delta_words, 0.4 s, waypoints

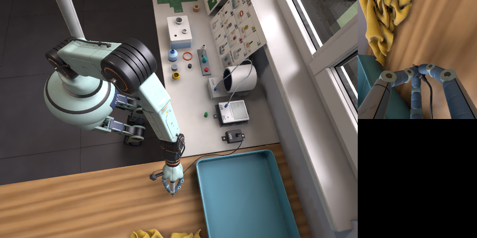R 2 868 -29, 1 69 -72, -1 72 69, 4, tips 0 -6 145, 12 4 146, -11 4 146. Base. Camera 913, 3 94 33, 100 -3 0

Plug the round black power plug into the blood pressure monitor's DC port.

R up 27 away 11 tipaway 0 close 4t500507495i481493489m519493489
